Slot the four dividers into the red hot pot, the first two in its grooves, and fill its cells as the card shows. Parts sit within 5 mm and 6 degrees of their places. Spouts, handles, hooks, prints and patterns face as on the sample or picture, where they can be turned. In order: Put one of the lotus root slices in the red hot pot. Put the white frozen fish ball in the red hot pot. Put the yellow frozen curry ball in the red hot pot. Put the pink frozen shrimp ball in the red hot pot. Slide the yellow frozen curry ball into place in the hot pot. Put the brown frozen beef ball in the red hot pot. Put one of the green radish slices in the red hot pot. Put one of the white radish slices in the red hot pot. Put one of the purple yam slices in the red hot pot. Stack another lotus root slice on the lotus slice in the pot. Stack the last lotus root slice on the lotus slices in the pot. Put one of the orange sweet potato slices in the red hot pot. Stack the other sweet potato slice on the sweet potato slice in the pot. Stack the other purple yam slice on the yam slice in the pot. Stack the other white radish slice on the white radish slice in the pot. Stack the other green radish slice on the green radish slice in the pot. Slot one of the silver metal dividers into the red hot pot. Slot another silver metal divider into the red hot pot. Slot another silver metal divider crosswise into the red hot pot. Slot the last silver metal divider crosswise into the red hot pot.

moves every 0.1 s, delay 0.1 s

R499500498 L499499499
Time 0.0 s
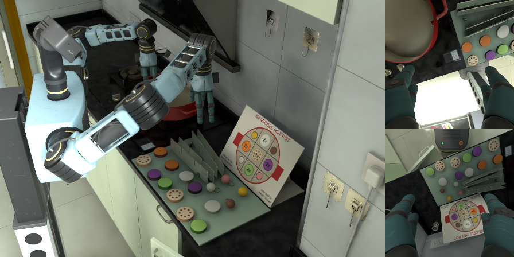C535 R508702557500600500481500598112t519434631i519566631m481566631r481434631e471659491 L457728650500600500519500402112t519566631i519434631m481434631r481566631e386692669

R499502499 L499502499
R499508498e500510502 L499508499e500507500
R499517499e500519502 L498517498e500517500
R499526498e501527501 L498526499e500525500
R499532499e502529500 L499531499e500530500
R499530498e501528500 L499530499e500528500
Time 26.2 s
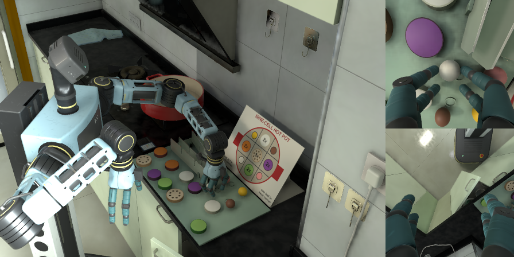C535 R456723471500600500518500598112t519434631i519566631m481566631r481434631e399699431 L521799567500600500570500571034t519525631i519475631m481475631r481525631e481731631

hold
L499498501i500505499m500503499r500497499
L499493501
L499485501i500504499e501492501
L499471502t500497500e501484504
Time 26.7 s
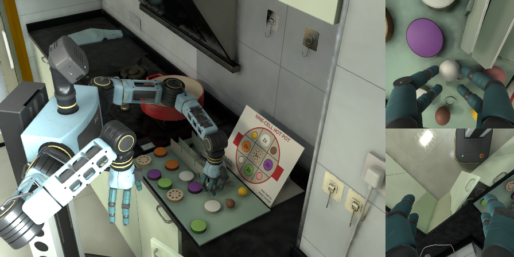C535 R456723471500600500518500598112t519434631i519566631m481566631r481434631e399699431 L521798567500600500570500571032t519524631i519476631m481479630r481520630e481731631

L497458505500499500500
L492448515500497500500
L487447527500496500500
L481455542501495500500
L475467554501495501500
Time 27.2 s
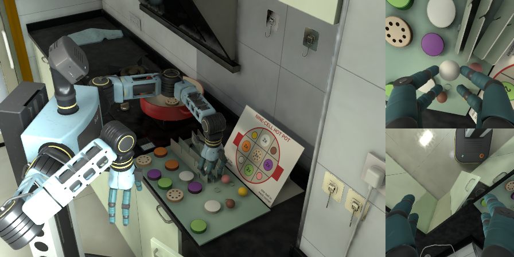C535 R456723471500600500518500598112t519434631i519566631m481566631r481434631e399699431 L519780573501600500568500573032t519524631i519475631m481480630r481520630e480723637

L472478561501495501500
L470484564501495501500
L470487565501495501500
L469488565501495501500
L469489565502494501500
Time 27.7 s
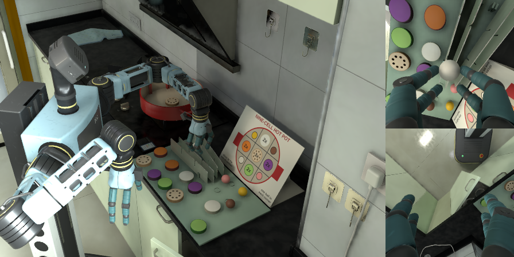C535 R456723471500600500518500598112t519434631i519566631m481566631r481434631e399699431 L509771595501600500563499577032t519524631i519475631m481480630r481520630e466720659

L469488565502494501500
L469488565502494501500
L469488565501494501500
L469489565501494501500
L469490565501494501500
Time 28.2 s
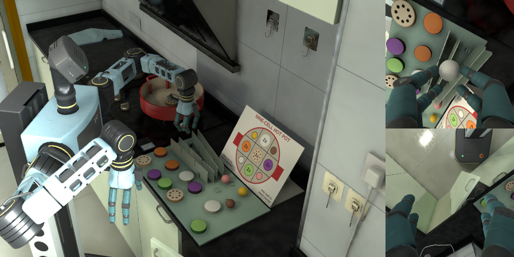C535 R456723471500600500518500598112t519434631i519566631m481566631r481434631e399699431 L494766625501600501556499583032t519524631i519475631m481480630r481520630e442719676

L469491565502494501500e438503513
L469492565502494501500e441505508
L469494565502494501500e443506504
L469495565501494501500e444505498
L469497565501494500500e448504495
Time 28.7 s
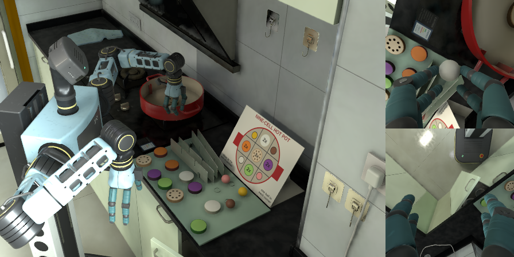C535 R456723471500600500518500598112t519434631i519566631m481566631r481434631e399700431 L482763653500600503548498587032t519524631i519475631m481480630r481520630e415720681

L468498565502494500500e455504492
L468499565502495501500e459503492
L468500565502495501500e463497490
L469500566502495500500e469493491
L469500566502495500500e473491490
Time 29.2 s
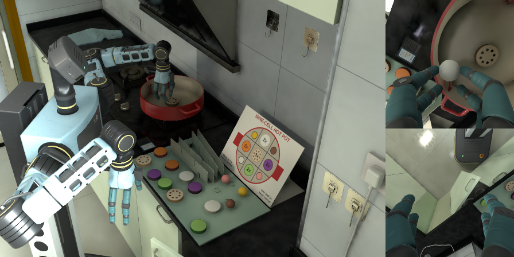C535 R456723471500600500518500598112t519434631i519566631m481566631r481434631e399699431 L469762680500600503541497591032t519524631i519475631m481480630r481520630e395721678

L469503565502495500500e479494492
L470507562502495500500e485498494
L475517552502496500500
L481527539502496501500
L488529524
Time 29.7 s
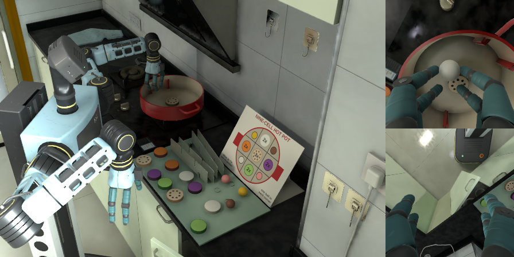C535 R455723471500600500518500598112t519434631i519566631m481566631r481434631e399699431 L457766705500600504535496594032t519524631i519475631m481480630r481520630e387719675

L493524512501498500500
L497514504
hold
hold
hold
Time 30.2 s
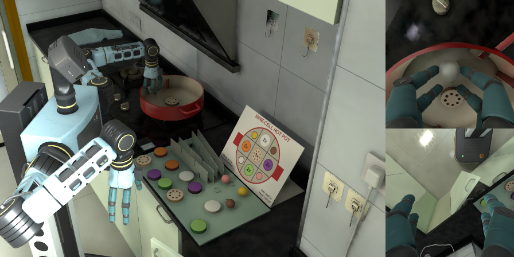C535 R456723471500600500518500598112t519434631i519566631m481566631r481434631e399699431 L455774709499600505533496594032t519524631i519475631m481480630r481520630e386720675

hold
hold
L499499499
hold
L499499498
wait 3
L498505500
L496512501
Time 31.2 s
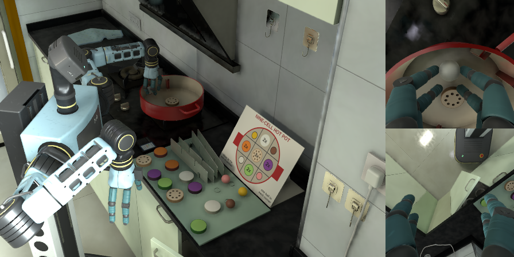C535 R456723471500600500518500598112t519434631i519566631m481566631r481434631e399699431 L455773709500600505533495594032t519524631i519475631m481480630r481520630e386720675

L494520502t500498499i500503499m500499500r500501500
L493523502
L494521501i500503500
L496516501t500499500i500502500
L498509500i500501500
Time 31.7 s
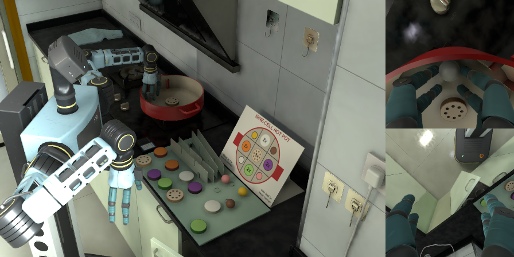C535 R456723471500600500518500598112t519434631i519566631m481566631r481434631e399699431 L453782710499600505533496594032t519523631i519475631m481479630r481521630e385720674

Lt500501500i500499500m500499500r500501500
Lt500503500i500497500m500497500r500503500
Lt500504500i500497500m500497500r500503500
Lt500502500m500496500r500504500
Lt500501500i500500499m500496500r500504500
Lm500497501r500503501
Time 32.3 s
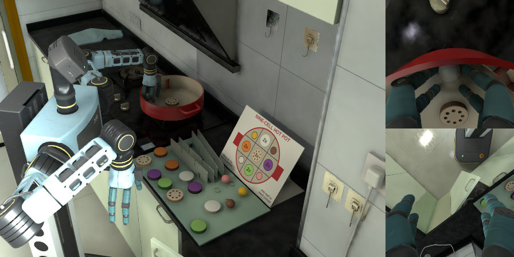C535 R456723471500600500518500598112t519434631i519566631m481566631r481434631e399699431 L453784710500600505533495594039t519527631i519472631m481475630r481525630e385721674

Li500501500r500502501
L499494499i500500501e500501500
L499486499i500499500m500499500r500501500e500501500
L499473499500498500500e500500500
L500463497499496500500
L504456492498493500500
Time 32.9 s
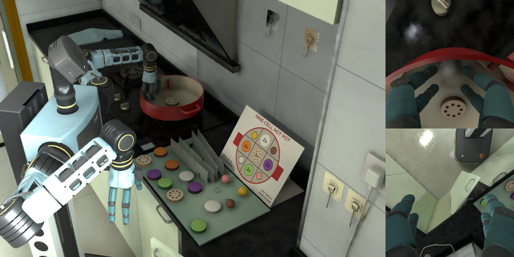C535 R456723471500600500518500598112t519434631i519566631m481566631r481434631e399699431 L453778710499600505532495595039t519527631i519472631m481472631r481528631e384721674

L510455483497490500500t500503500i500497500m500497500r500503500
L519465470496487499500
L527477457496484499500t500503500
L533489447495483500500
L536496442495483500500e524503510
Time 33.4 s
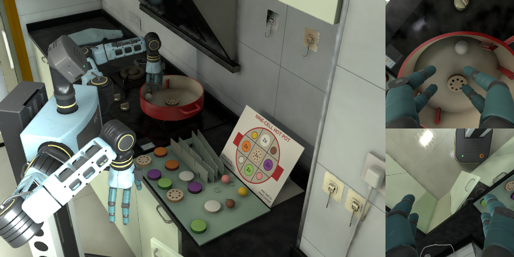C535 R455723471500600500518500598112t519434631i519566631m481566631r481434631e399699431 L460763699500600501515499599044t519530631i519470631m481470631r481530631e387718675

L537499440494482500500
L538500440494482500500
L538500440494481500500
L537500440494480500500
L537500439493479501500
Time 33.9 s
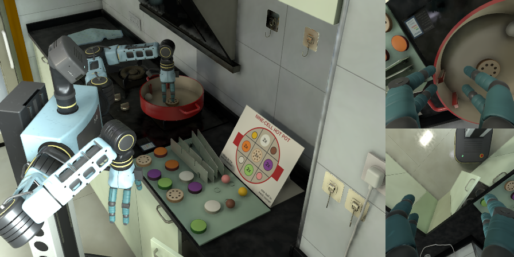C535 R456723471500600500518500598112t519434631i519566631m481566631r481434631e399699431 L476763674500600494489506599045t519531631i519469631m481470631r481530631e399719679

L537500439493479501500
L537500439493479502500
L537501439493478502500
L537501439493478502500
L537501439492478502500
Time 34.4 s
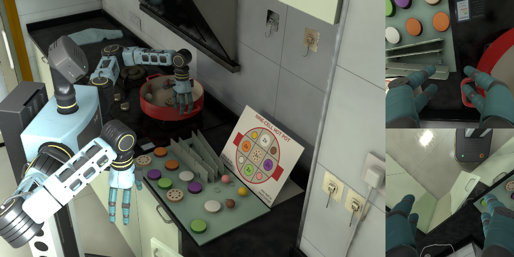C535 R456723471500600500518500598112t519434631i519566631m481566631r481434631e399699431 L492763649500599485458513590045t519531631i519469631m481470631r481530631e418718681

L537501440492478503500
L537501440492478503500
L537502439493478504500
L537502439493478504500
Re500500500 L537502439493478504500e550500474
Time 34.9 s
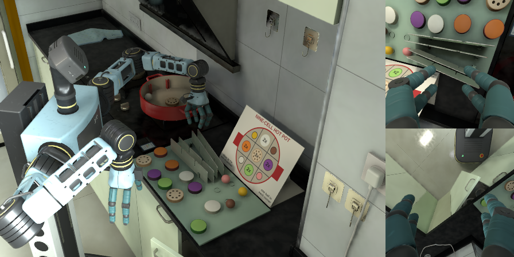C535 R456723471500600500518500598112t519434631i519566631m481566631r481434631e399699431 L509763624501597476432518571045t519531631i519469631m481470631r481530631e440719677

L537502439492478504500
L537501440493478505500
L537501440493479505500
L537501440493480505500
L537502439493480505500
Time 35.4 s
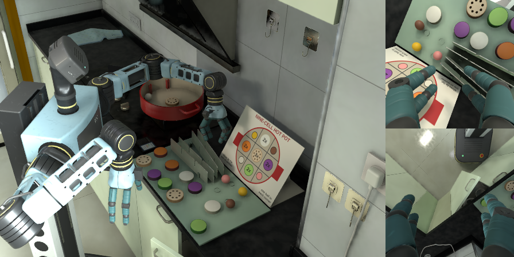C535 R456723471500600500518500598112t519434631i519566631m481566631r481434631e399699431 L525764599502595467412517544045t519531631i519469631m481470631r481530631e461719664

L536502439493481506500
Re501500500 L536503440493481506500e534500448
L536508441493481506500
L535515444494481506500
L529530453494481507500
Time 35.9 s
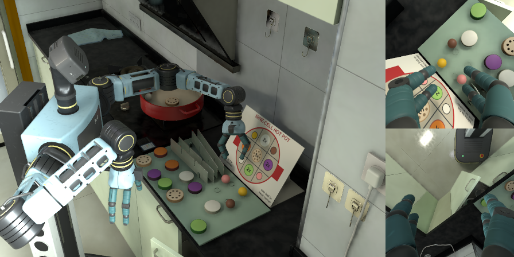C535 R456723471500600500518500598112t519434631i519566631m481566631r481434631e399699431 L541766573502591459402510517045t519531631i519469631m481470631r481530631e477720644

L522544464494482507500
L513553478494484505500
L506553489495487504500
L501543497497491502500
L499531500498495501500
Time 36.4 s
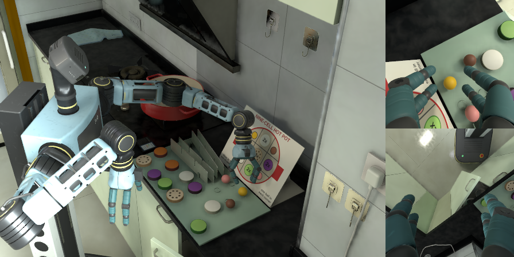C535 R456723471500600500518500598112t519434631i519566631m481566631r481434631e399699431 L549784561503588453400501494045t519531631i519469631m481470631r481530631e482728628

L499517501
L499507501499499500500
hold
hold
hold
hold
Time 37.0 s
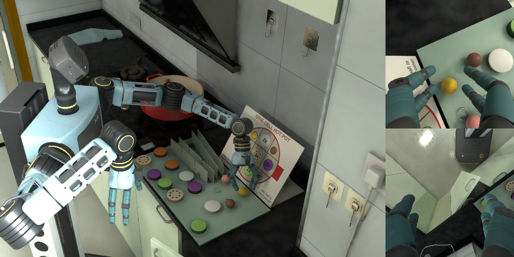C535 R456723471500600500518500598112t519434631i519566631m481566631r481434631e399699431 L549790561504588452400500491045t519531631i519469631m481470631r481530631e481733627

hold
L499499501
L499499502
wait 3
L499503500
L499506500
L499513499e501503493
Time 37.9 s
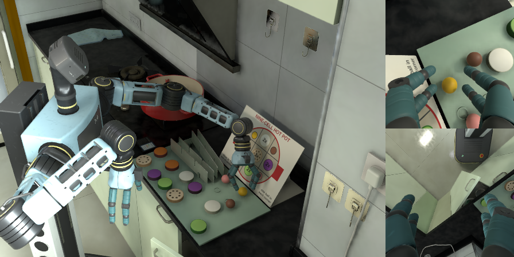C535 R456723471500600500518500598112t519434631i519566631m481566631r481434631e399699431 L549790561504588452400500491045t519531631i519469631m481470631r481530631e481733627

L499516499
L499516499
L499513500
hold
hold
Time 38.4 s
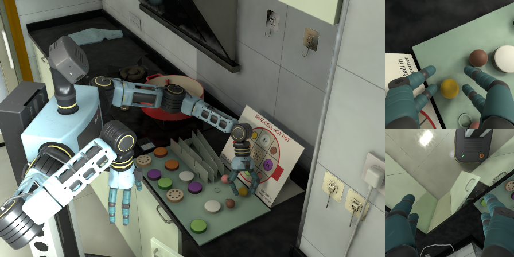C535 R456723471500600500518500598112t519434631i519566631m481566631r481434631e399699431 L549796560504588452400500491045t519531631i519469631m481470631r481530631e481734625

hold
Lt500495500i500505500m500505500r500495500
hold
Lt500495500m500505500r500495500
Lt500495500i500505500m500505500r500495500
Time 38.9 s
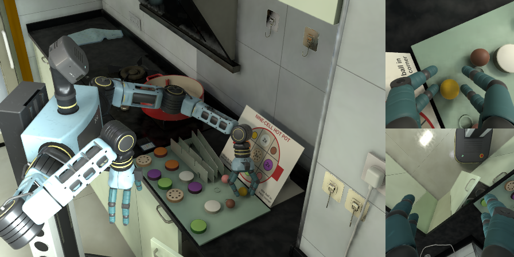C535 R456723471500600500518500598112t519434631i519566631m481566631r481434631e399699431 L549797561504588452400500491038t519527631i519473631m481473631r481527631e481735625

Lt500499500i500502500m500502500r500498500
Lt500499500i500503500m500503500r500497500
Lt500498499i500503499m500504499r500496499
L499494501
L499487501t500498500i500502500
L498477504501500500500
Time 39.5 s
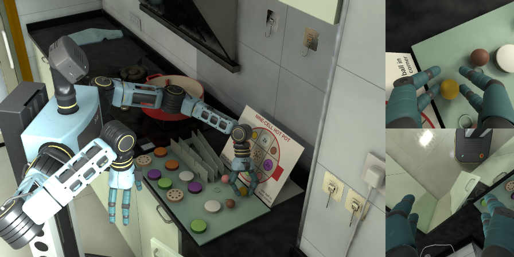C535 R456723471500600500518500598112t519434631i519566631m481566631r481434631e399699431 L549797561504588452400500491029t519522630i519478630m481476631r481524631e481735625

L495471509502500500500
L489468522503501500500
L483470537503502500500t500501500i500499500m500502500r500498500
L477475551504502500500e485484549
L474479558504502500500
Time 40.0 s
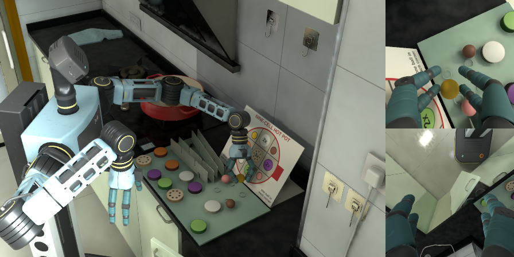C535 R456723471500600500518500598112t519434631i519566631m481566631r481434631e399699431 L546785569504589455400501492028t519522631i519478631m481476631r481524631e480730634

L472482562504502501500m500503500r500497500
L472484562505502501500
L472484562505502501500m500504500r500496500
L472484562506502501500
L472484562506503501500m500504499r500496499
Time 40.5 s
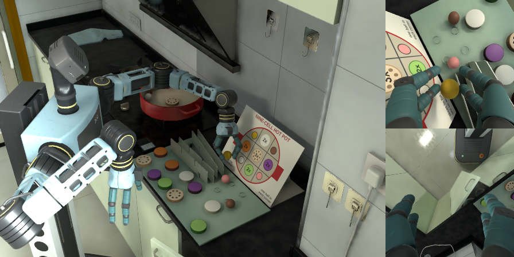C535 R456723471500600500518500598112t519434631i519566631m481566631r481434631e399699431 L534778594504592461400502494029t519523631i519477631m481476632r481524632e469725655

L472484562506503501500m500505499r500495499
L472484562506503501500
L472484562506503501500r500495498
L472485562507503501500m500505498
L472484562507503501500m500506498r500495498
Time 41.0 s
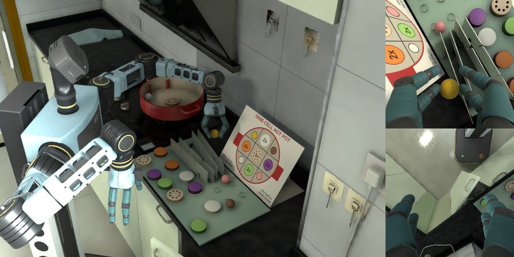C535 R456723471500600500518500598112t519434631i519566631m481566631r481434631e399699431 L524772618503595468400502497029t519523631i519477631m481476632r481524632e454721670

L473484562507503501500r500494498
L472485562507503502500
L472487563507503502500
L472488563507503501500
L472490563506503501500m500507499r500493499
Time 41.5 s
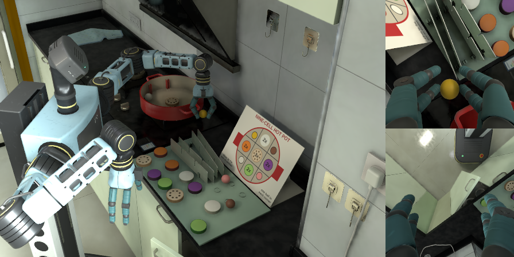C535 R456723471500600500518500598112t519434631i519566631m481566631r481434631e399699431 L511765647500597478400501502029t519523631i519477631m481476631r481524631e438719677

L472492563506503501500m500507499
L471494563507503501500m500507498e473500507
L471496563507503501500e475501505
L471497563507503501500e477502504
L471498563506503502500r500492498e480501503
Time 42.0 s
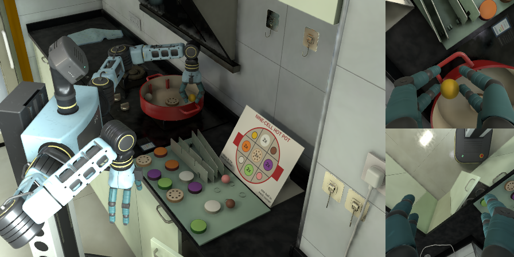C535 R456723471500600500518500598112t519434631i519566631m481566631r481434631e399699431 L499762674499599486400500506029t519523631i519477631m481476631r481524631e425718681

L471499564506503502500m500507498e482501502
L471500564506502501500m500508498
L471500564506502501500
L472501563506502501500r500491498
L475504563506503501500
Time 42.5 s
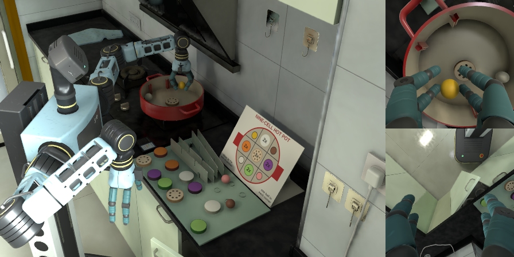C535 R456723471500600500518500598112t519434631i519566631m481566631r481434631e399699431 L487762701497600494401498510029t519523631i519477631m481477631r481524631e417718681

L479511561506502501500
L487520554506502501500
L495527543506502501500m500509498
L502526528
L504520516504501501500r500490497
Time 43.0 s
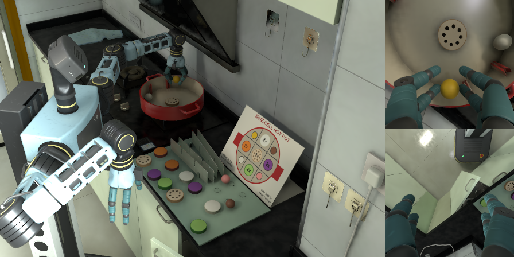C535 R456723472500600500518500598112t519434631i519566631m481566631r481434631e399699431 L481769724496600501401496513029t519523631i519477631m481477631r481524631e419718681

L503511507
L501505502
hold
Lm500510497
L499499499
hold
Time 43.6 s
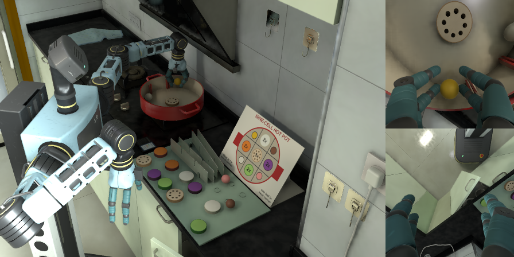C535 R456723471500600500518500598112t519434631i519566631m481566631r481434631e399699431 L483774727495600503401495513029t519523631i519477631m481476631r481523631e423718681

hold
Lm500511497r500490497
L499498498
hold
L499499498
hold
Lr500489497
hold
Lm500512497
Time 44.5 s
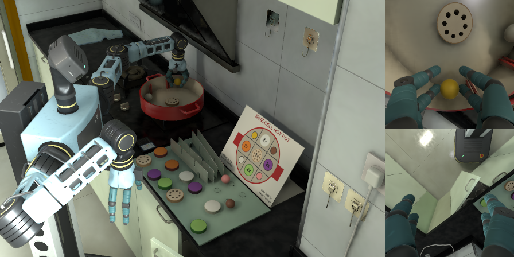C535 R456723472500600500518500598112t519434631i519566631m481566631r481434631e399699431 L483774726495600503401495513029t519523631i519477631m481476631r481523631e422718681

L499502500
L500507501
L500515503
L501521505
L501522505500501499500
L501518504
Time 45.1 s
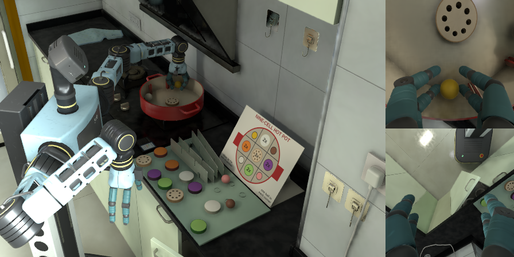C535 R456723472500600500518500598112t519434631i519566631m481566631r481434631e399699431 L483779728495600503401495513029t519523631i519477631m481477631r481523631e424719681

L499512502t500505501i500495501m500506498r500495498
hold
Lt500504500m500505497r500496498
Lm500504498r500497498
Lm500503499
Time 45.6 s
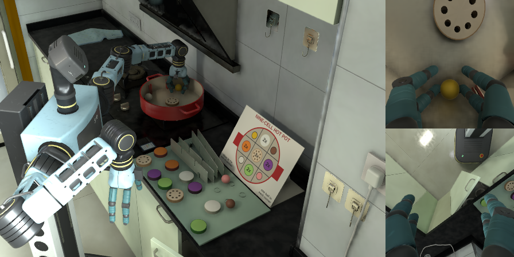C535 R456723471500600500518500598112t519434631i519566631m481566631r481434631e399699431 L483784728496600503401495514038t519527631i519473631m481477630r481524631e425719681

Lm500502499r500498499
L499496499m500501499
L500490499m500501499r500499500
L498481498m500500499
L495471496500501500500m500499500r500500501
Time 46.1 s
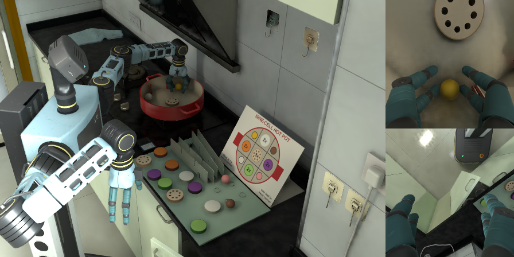C535 R456723472500600500518500598112t519434631i519566631m481566631r481434631e399699431 L484783728496600503401495514039t519528631i519473631m481476630r481525630e425719681

L491462490500504500500
L487456483499508500500m500499501r500501500e478499503
L489458472499512500500t500503500i500496499m500495501r500504500
L497467461499515500500m500495501r500505500
L508479450499517501500i500497500
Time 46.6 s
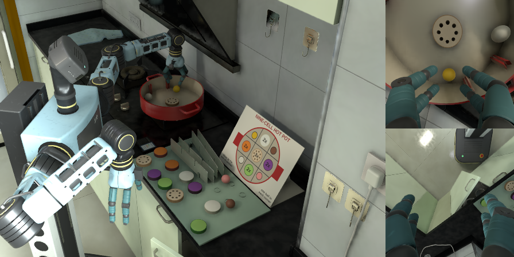C535 R456723472500600500518500598112t519434631i519566631m481566631r481434631e399699431 L480766722497600503403496523042t519529631i519471631m481472630r481527631e418718681

L517489442499517501500
L523496437498518501500
L525499435498519500500
L525499434498520500500
L525499434498520500500
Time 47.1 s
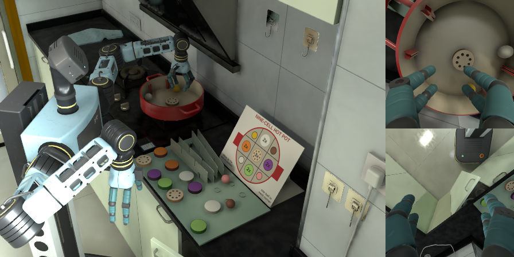C535 R456723471500600500518500598112t519434631i519566631m481566631r481434631e399699431 L489763698497600504412495548045t519530631i519469631m481470631r481530631e416718681

L525500434498521500500
L526500435498521500500
L526501435498522500500
L525500435498522500500
L525501435498523500500
